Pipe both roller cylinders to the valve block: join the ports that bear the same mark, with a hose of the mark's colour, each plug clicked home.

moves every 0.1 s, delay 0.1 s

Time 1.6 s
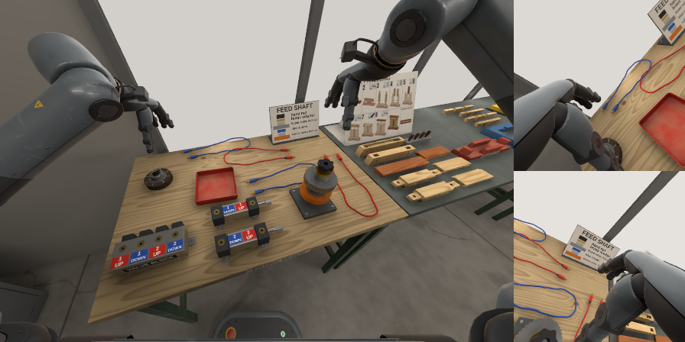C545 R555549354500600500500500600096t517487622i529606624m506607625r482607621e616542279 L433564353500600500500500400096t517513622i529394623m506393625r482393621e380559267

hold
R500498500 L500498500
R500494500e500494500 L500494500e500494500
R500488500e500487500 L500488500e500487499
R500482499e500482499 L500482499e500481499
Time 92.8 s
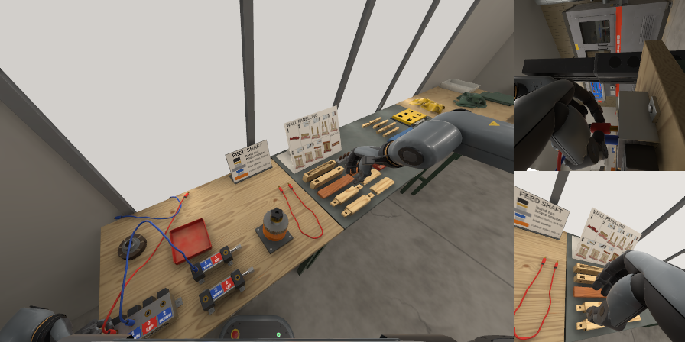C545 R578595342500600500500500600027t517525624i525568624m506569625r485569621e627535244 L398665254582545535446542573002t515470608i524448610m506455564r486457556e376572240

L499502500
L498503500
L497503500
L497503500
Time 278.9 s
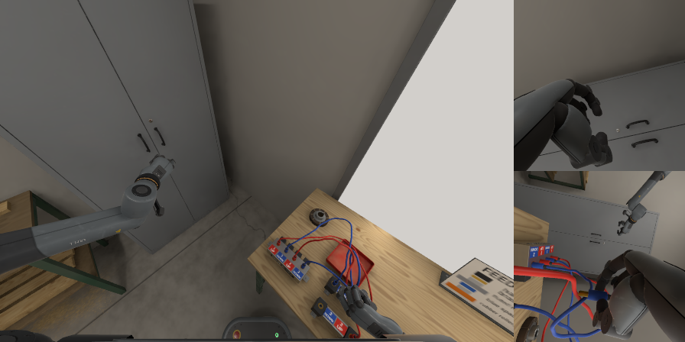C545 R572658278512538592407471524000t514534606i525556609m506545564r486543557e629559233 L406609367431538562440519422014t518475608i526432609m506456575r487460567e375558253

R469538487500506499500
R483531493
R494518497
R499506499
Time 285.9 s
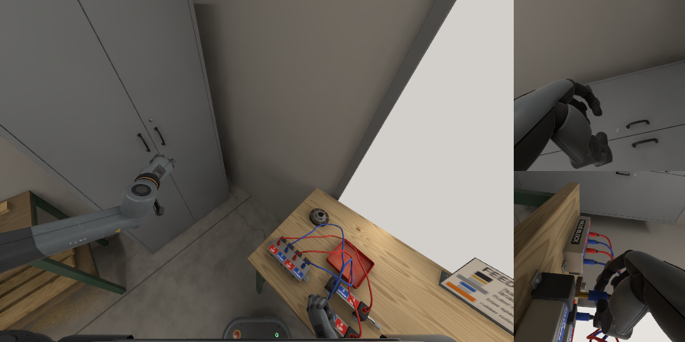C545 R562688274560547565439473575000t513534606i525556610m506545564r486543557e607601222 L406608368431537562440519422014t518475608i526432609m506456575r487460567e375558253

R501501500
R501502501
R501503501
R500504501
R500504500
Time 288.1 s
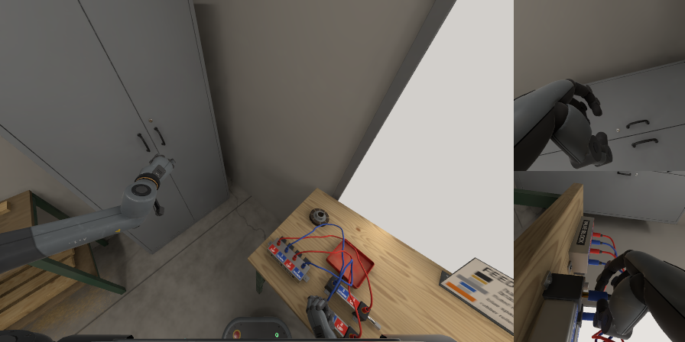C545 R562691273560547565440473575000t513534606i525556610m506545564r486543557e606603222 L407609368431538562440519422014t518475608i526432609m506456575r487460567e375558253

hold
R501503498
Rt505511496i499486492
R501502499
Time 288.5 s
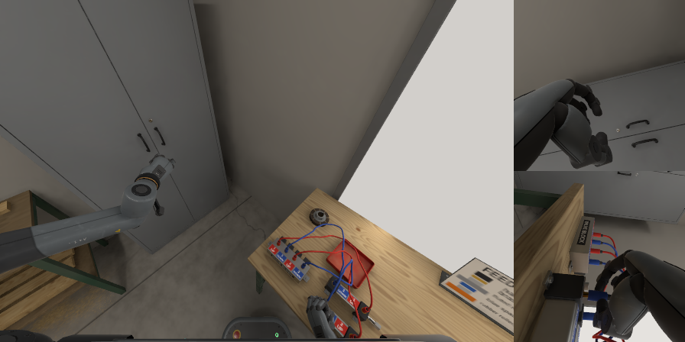C545 R562692273560547565440473575000t514534606i525557610m506545564r486543557e605603222 L407609368431538562440519422014t518475608i526432609m506456575r487460567e375558253

R501502500
hold
hold
hold
R501501500i499487492
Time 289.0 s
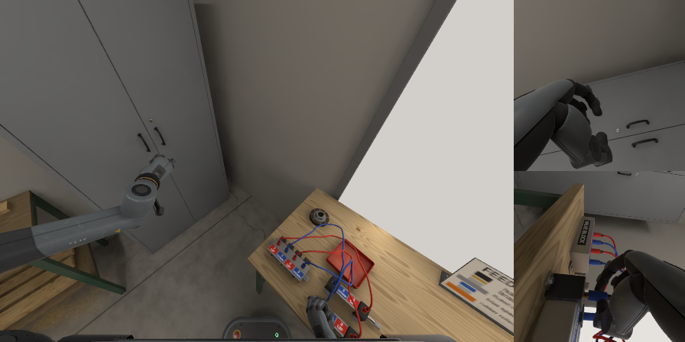C545 R562692273560547565440473575000t513534607i525556610m506545564r486543557e605603222 L407609368431538562440519422014t518475608i526432609m506456575r487460567e375558254

R500500499t505507497i499491494m500499502r500499502
Rt504500500i500501497m500500506r500499505
R500500500t504495501i501507499m500498509r500498509
R500499500t504495501i501507499m500499508r500498509
Rt503495501i501507500m500500506r500499507
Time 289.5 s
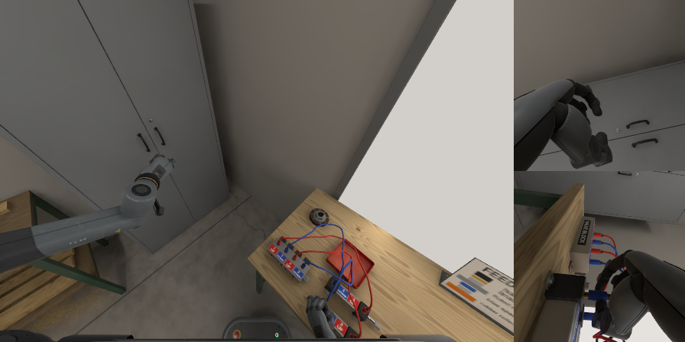C545 R562692273560547565440474575003t516532607i525559609m506544569r487541561e605603222 L406608368431538562440519422014t518475608i526432609m506456575r487460567e375558253

R501497500t500498500i500503500r500500504
R502494499
R502492499i500499500
R502492499r500500499
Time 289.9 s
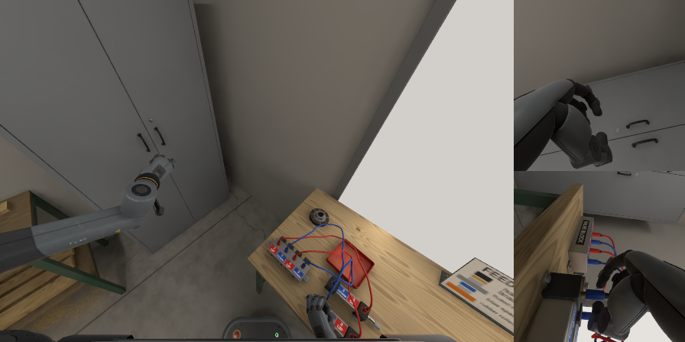C545 R563690273560547565440474575010t517528608i526565609m506544575r487540568e606602221 L407608368431538562440519422014t518475608i526432609m506456575r487460567e375558253

R502495499
R500498500
Rr500500499
hold
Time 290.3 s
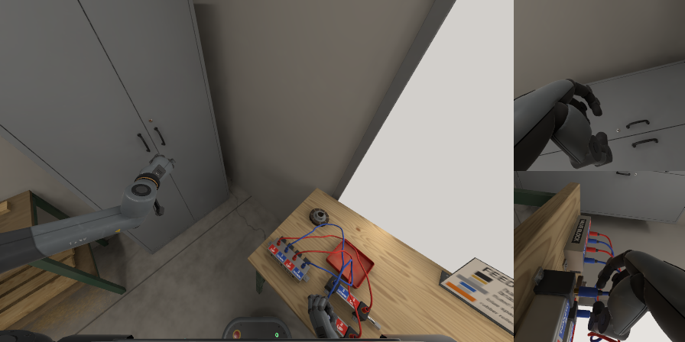C545 R563688273560547565440474575009t517528607i526564609m506544575r487540567e608600221 L406608368431537562440519422014t518475608i526432609m506456575r487460567e375558254

Rt500502500i500498500
R501500502i500497499r500500499
R501500505i500499500r500500499
R501500505t501502499i500498499
Rt500503500i500496500r500500501
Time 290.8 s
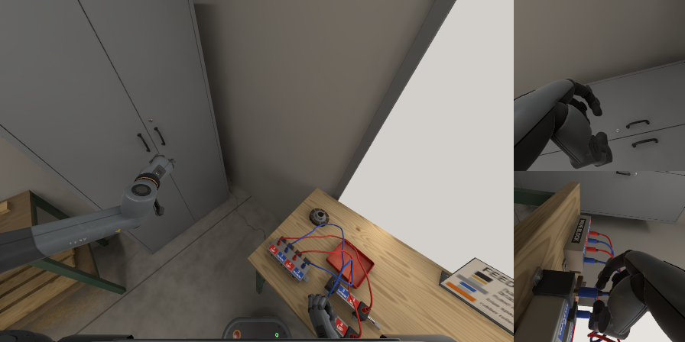C545 R563688274560547565440473575007t517530607i525562608m506544575r487540566e608600221 L406608368431537562440519422014t518475608i526432609m506456575r487460567e375558254

Rr500500501
Rt500503501i500496501
Rt500503500i500496500
Rt500503500i500501500
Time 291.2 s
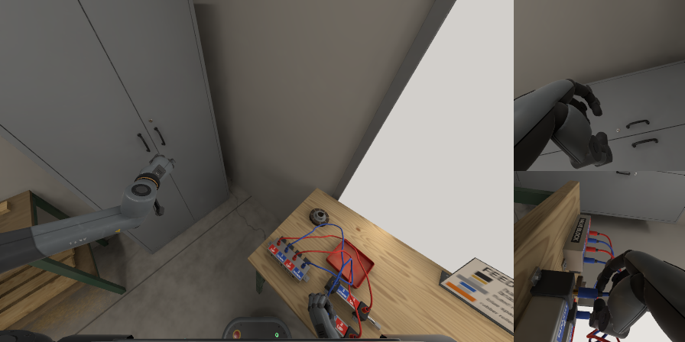C545 R563688274560547565440473575002t517533607i525559609m506544574r487540567e608600222 L407608368431538562440519422014t518475608i526432609m506456575r487460567e375558254

Rt500503500
Rt500504500
Rt500504500
Rt500504500
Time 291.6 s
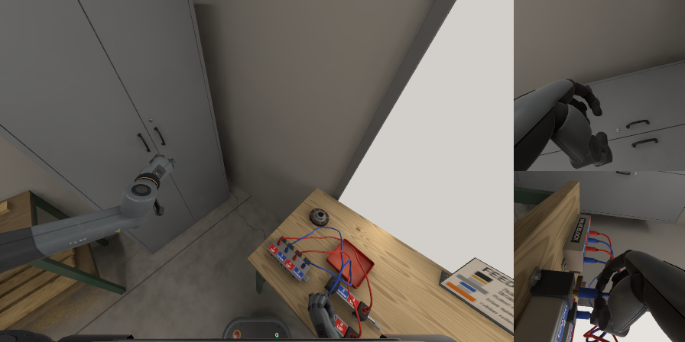C545 R563688274560547565440473575000t517536608i525559609m506544575r487540567e608600222 L406608368431537562440519422014t518475608i526432609m506456575r487460567e375558254

Rt500501500
Rt501503498i500496498m500500499r500500499
Rt501504497i499494498m500500497r500500497
hold
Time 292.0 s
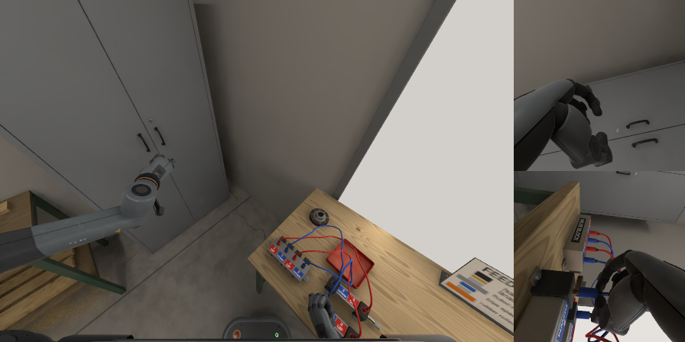C545 R563688274560547565440474575000t517537608i525559609m506544575r487540567e608600222 L406608368431537562440519422014t518475608i526432609m506456575r487460567e375558254

R500501500m500500497r500500497
R500503498t501505498m500500497r500500497
R500505497m500500497r500500497
R500506496t502506498i500495498m500500497r500500497
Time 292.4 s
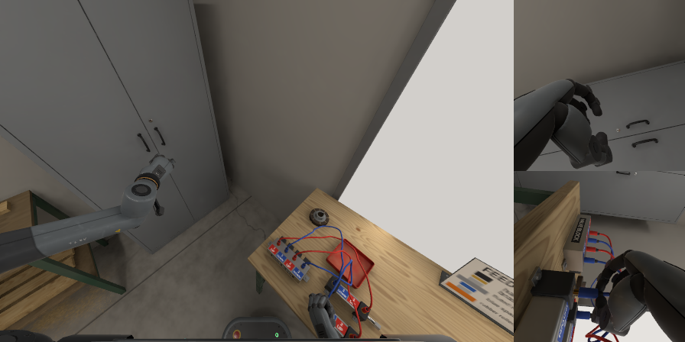C545 R563688274560547565440473575000t517538607i525558608m506544571r487540563e608600222 L407609368431537562440519422014t518475608i526432609m506456575r487460567e375558254

R501507496t502507497i499493497m500500497r500500497
R502509496t502508497i499492496m500500497
R503511496t502508496i499491495m500500497r500501497e496505503
R504512496t503509496i499489495m500500497
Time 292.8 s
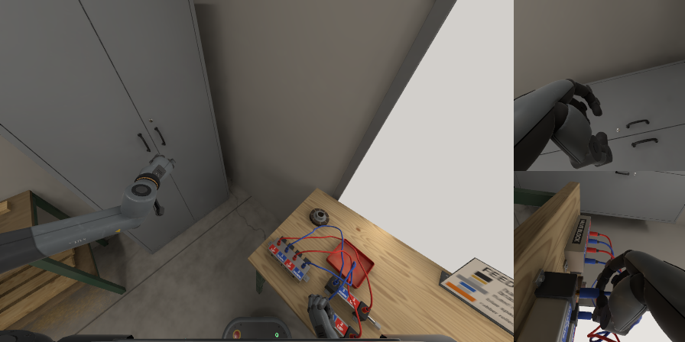C545 R563689274560547565440472575000t516540606i525558608m506544567r487541560e607601221 L407609368431538562440519422014t518475608i526432609m506456575r487460567e376558254

R505513496i499489495m500500497r500501498
Rm500501498r500501498
hold
hold
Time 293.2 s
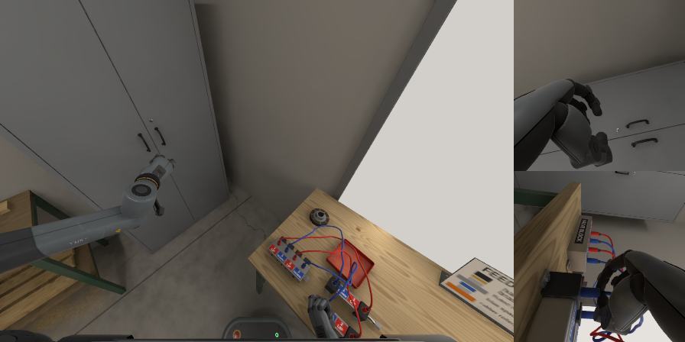C545 R564691274560547565440472575000t515540606i525559608m506545564r487542557e607602222 L407609368431538562440519422014t518475608i526432609m506456575r487460567e376558254

hold
hold
R503504498t503507497i499490496
R502500499t503499500i500497499m500499504r500499504
R501497500499500499500t502489502i501505500m500499508r500497507
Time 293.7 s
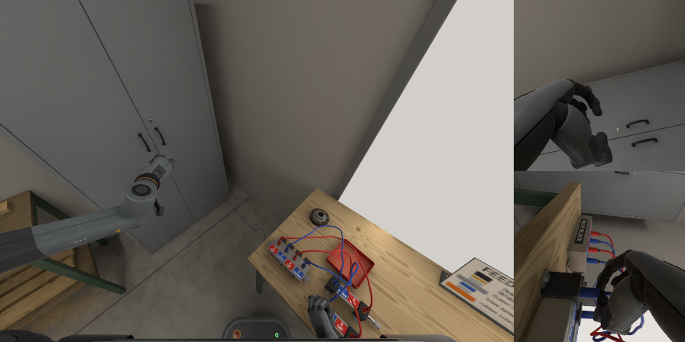C545 R564690273559547565440472575000t516540606i525559608m506545563r486542557e607602222 L407609368431538562440519422014t518475608i526432609m506456575r487460567e376558254

R500495500t501485502i501509501m500499511r500499506
R500495500t500485502i501510501m500499508r500499507
R499495500t500492501i501506501m500500505r500500506
R497492498t500498499i500501500m500500503r500500504
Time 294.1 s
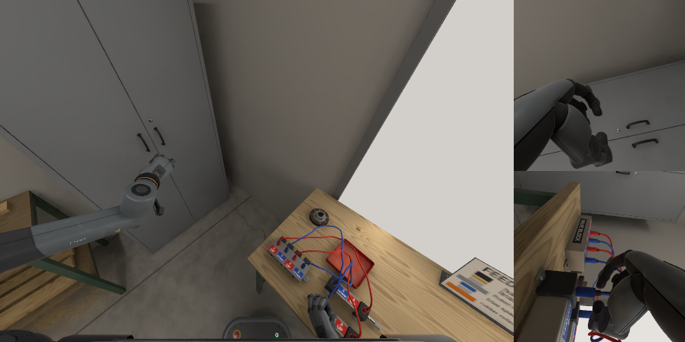C545 R563689273560548565440473575012t517527608i526566609m506543573r487541564e607600222 L406608368431537562440519422014t518475608i526432609m506456575r487460567e375558253

R494488495t500501499m500501502r500500501
R490478491
R487466486500499500500m500500499
R486458480500494500500e516479495
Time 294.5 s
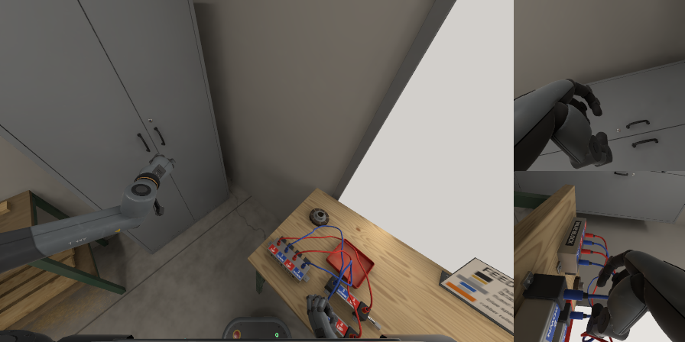C545 R560683271560547565440473575014t517525608i526568609m506544576r487540567e609598220 L406608368431537562440519422014t518475608i526432609m506456575r487460567e375558253

R487455473501488499500e520473497
R489463462501483499500e519471495
R490473452501480500500e515473492
R490482446501479500500e509479491
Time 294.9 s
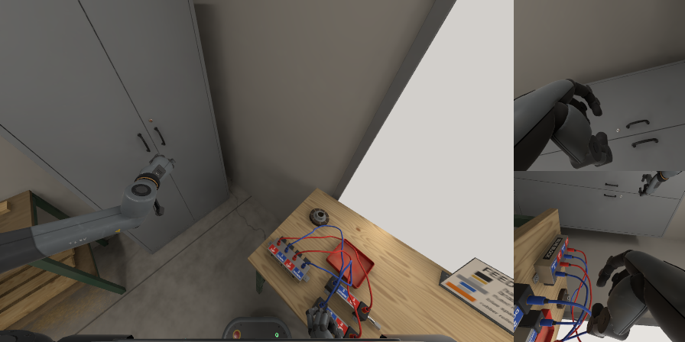C545 R554665259549547573429474565014t517525607i526568609m506544575r487540567e617587218 L407609368431537562440519422014t518475608i526432609m506456575r487460567e375558253

R489489445501481500500e504487490
R490495454500487500500e499496489
R493498467500494500500e497501490
R496499484
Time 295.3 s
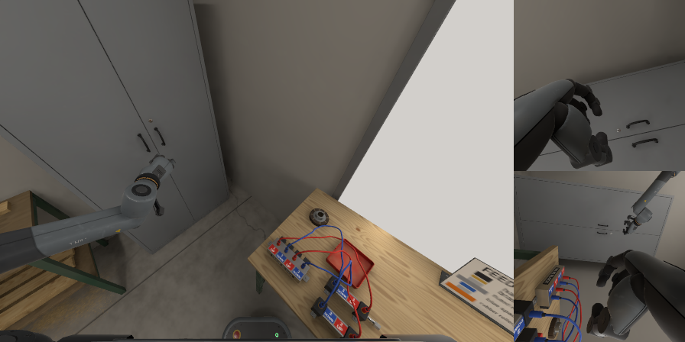C545 R549659238529547583414474545014t517525607i526567609m506544575r487540567e619581214 L406609368431537562440519422014t518475608i526432609m506456575r487460567e375558254

R499500495
hold
hold
hold
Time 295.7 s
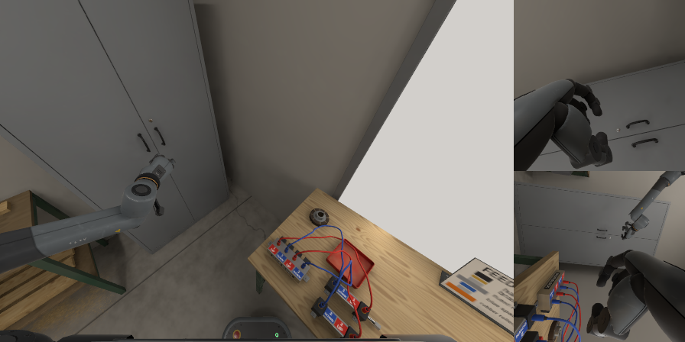C545 R548659233528547584414473543014t517525607i526567609m506544575r487540567e619582212 L407609368431538562440519422014t518475608i526432609m506456575r487460567e375558253

hold
hold
hold
hold
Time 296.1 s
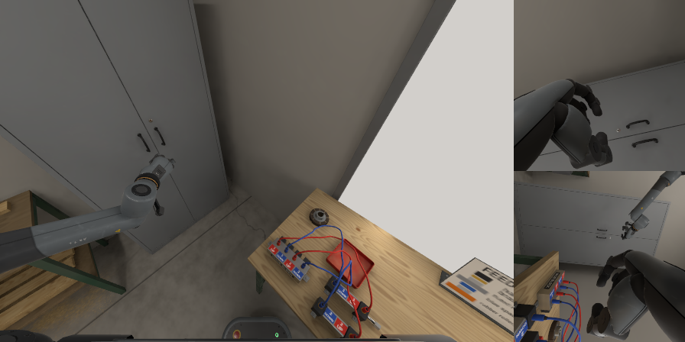C545 R548659233528547584414473543014t517525607i526567609m506544575r487540567e619582212 L406608368431537562440519422014t518475608i526432609m506456575r487460567e375558254

hold
hold
hold
hold
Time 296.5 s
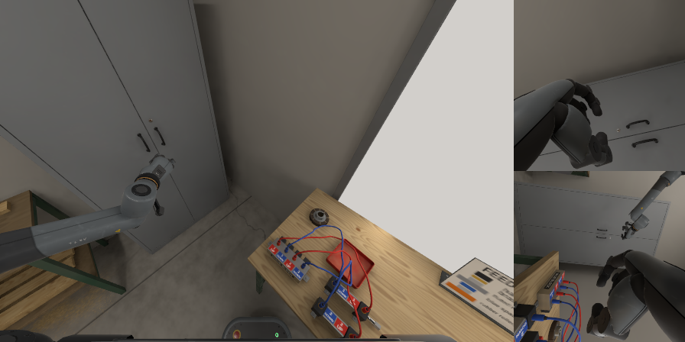C545 R548659233528547584414473543014t517525607i526567609m506544575r487540567e619582212 L406609368431537562440519422014t518475608i526432609m506456575r487460567e375558253

done
